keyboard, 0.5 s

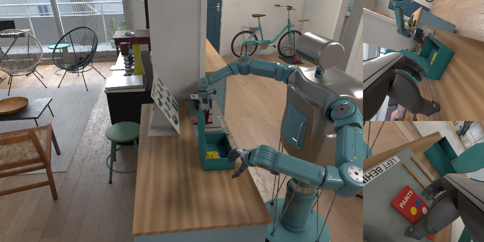R 125 847 1481, -14 99 -1, 10 0 -99, 76, tips 15 1 124, 21 92 126, 4 92 125. L 199 732 868, -45 88 16, 1 18 -98, 62, tips 15 -8 124, 21 -85 125, 4 -86 125. Base. Camera 1737, -1 50 86, 100 2 0

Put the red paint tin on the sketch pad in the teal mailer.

R> f8 x3 thumb 0 2 0 index 0 -2 0 middle 0 -3 0
